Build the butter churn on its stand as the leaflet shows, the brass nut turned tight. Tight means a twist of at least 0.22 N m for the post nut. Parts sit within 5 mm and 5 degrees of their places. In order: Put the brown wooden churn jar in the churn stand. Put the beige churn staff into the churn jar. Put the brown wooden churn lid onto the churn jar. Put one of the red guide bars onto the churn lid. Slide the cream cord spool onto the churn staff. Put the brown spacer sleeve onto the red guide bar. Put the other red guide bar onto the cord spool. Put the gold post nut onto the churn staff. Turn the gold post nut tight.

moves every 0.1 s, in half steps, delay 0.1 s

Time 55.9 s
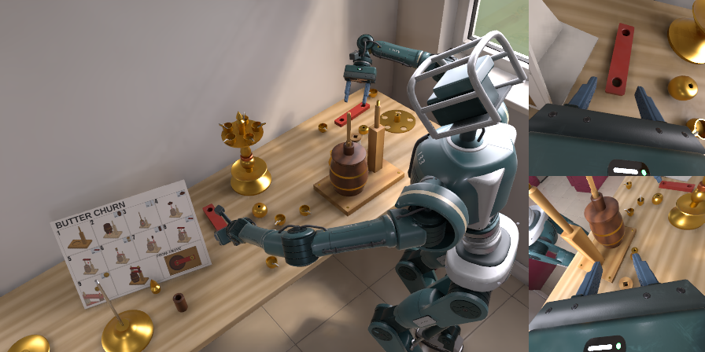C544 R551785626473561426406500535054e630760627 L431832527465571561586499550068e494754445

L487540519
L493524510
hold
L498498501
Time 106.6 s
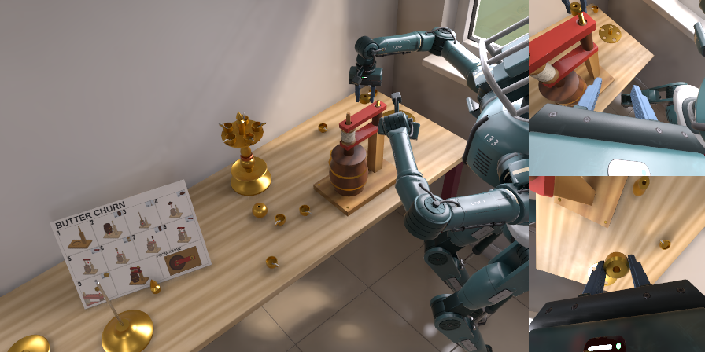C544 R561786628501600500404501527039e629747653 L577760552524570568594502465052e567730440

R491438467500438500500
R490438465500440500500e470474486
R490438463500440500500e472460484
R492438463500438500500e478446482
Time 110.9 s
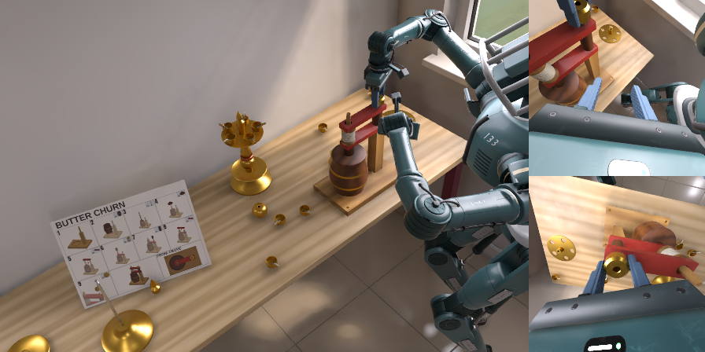C544 R565761592501600501443501418039e616725643 L577760552524570568594502465052e567729440

R500498500500610500500
R500498498500612500500
R500498498500614502500e508486498
R500498498500614502500
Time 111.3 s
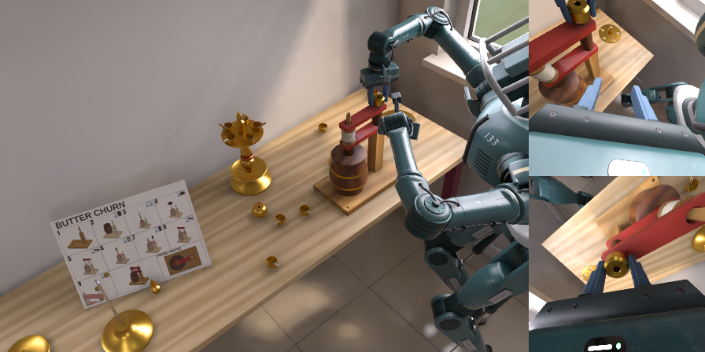C544 R565761592501600500402501481039e617722643 L577760552524570567594502465052e567729440

R498498498500612502500
R498498498500612502500e507484496
R498498498500612502500
R498500498500612502500
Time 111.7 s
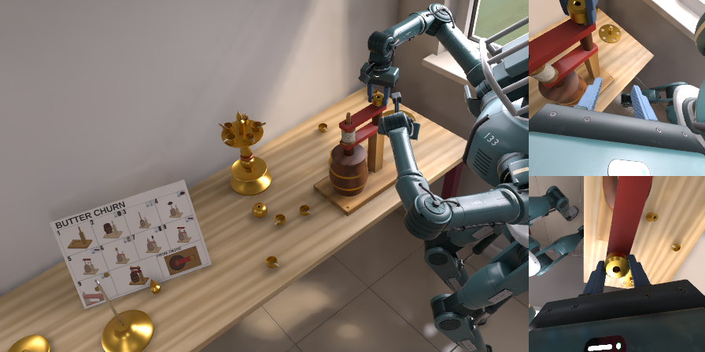C544 R566761592501600500419501558039e619720642 L577760552524570568594502465052e567729440

R496500499502612502500e507482494
R496500499502614502500
R496500499502614502500
R496500501502614502500e507482494
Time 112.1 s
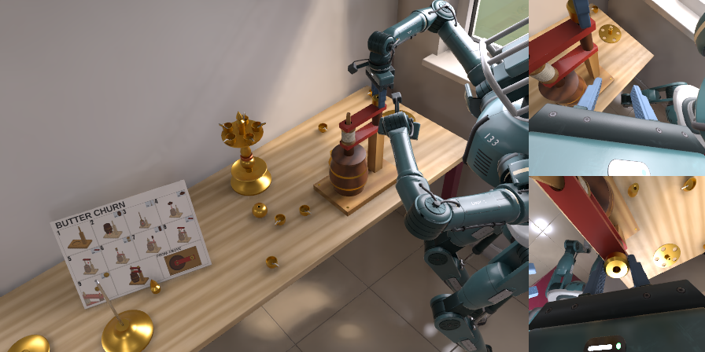C544 R566761592501600500485500599039e620717641 L577760552524570568594502465052e567730440

R496500501502612502500
R496500501502612502500
R496500501502612502500e508478492
R496500501502614502500
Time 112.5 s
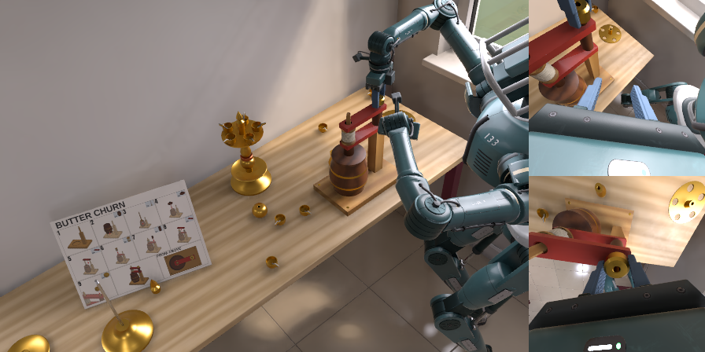C544 R566761591501600499561500580039e621714640 L577760552524570568594502465052e567730440

R497500503502614502500
R497500503502612502500
R497500503502612500500e508476488
R498500502502610500500
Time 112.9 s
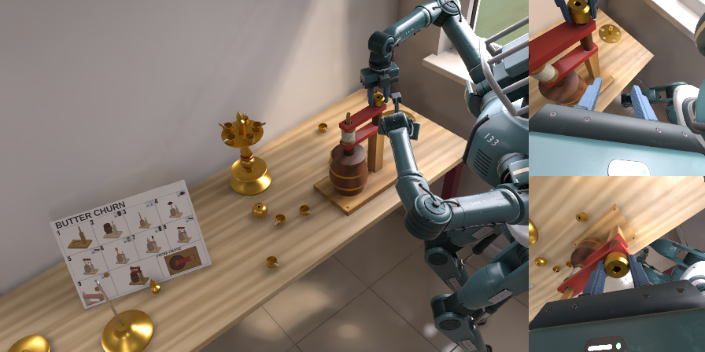C544 R565761591501600500599499512039e623710639 L577760552524570568594502465052e567729440

R498500502502594500500
R498500502502570500500
R498500502502540500500
hold
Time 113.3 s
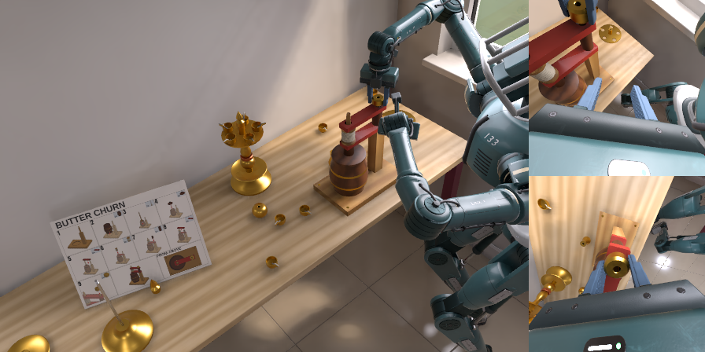C544 R565761591501600500588499453039e625706637 L577760552524570568594502465052e567729440

hold
hold
R498500502500500500511
hold
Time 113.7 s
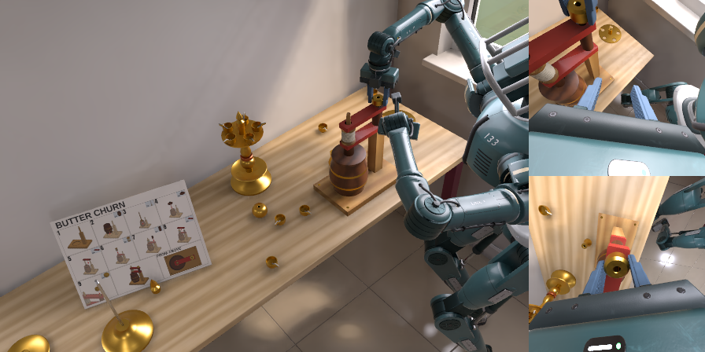C544 R565761591501600500587499451039e625706637 L577760552524570568594502465052e567729440

hold
R502502500502498500500
R502502500502480500500
R500500500500446500500
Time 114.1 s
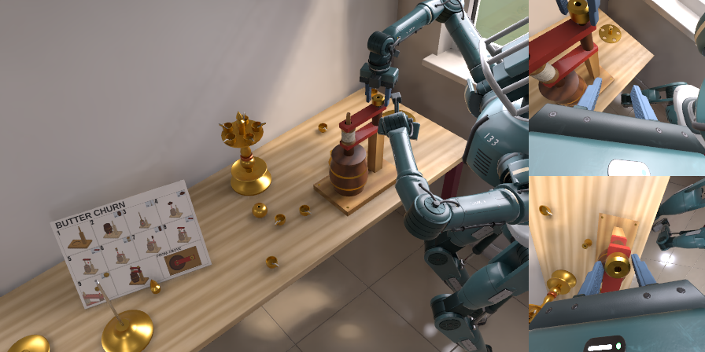C544 R565761592501600501588500452050e625706637 L577760552524570568594502465052e567729440

R500500500500414500500e495514507
R500500500500396500500
R500500500500386500500
R500500500500384498500
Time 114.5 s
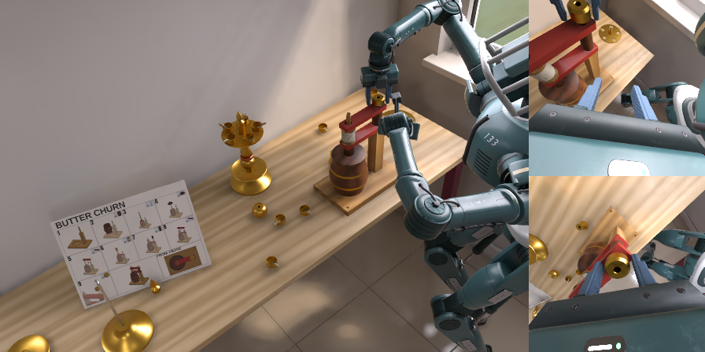C544 R565761592500600501599500512050e624708638 L577760552524570568594502465052e567730440

R500500500500382498500e494516508
R500500500500382500500
R500500500500382500500
R500500500500384500500
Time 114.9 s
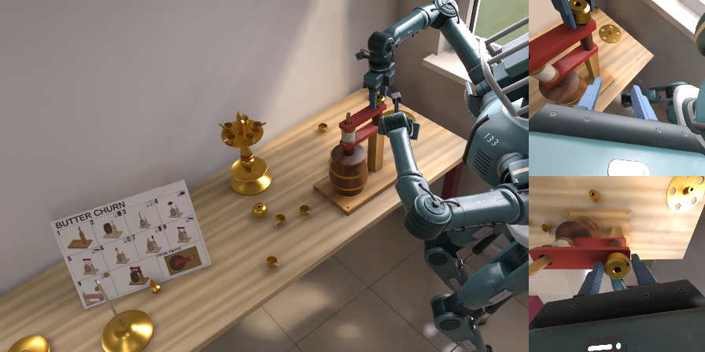C544 R565761592500600500558500582050e622712640 L577760552524570568594502465052e567729440

R500500500500384500500e493514504
R500500500500384500500
R500500500500382500500
R500500500500382498500e493514504
